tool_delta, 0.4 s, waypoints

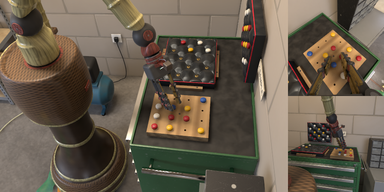R 18 838 716, 30 88 -38, -79 1 -61, 36. Camera 899, -8 74 67, 99 11 0

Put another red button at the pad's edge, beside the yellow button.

R512525512496501505500
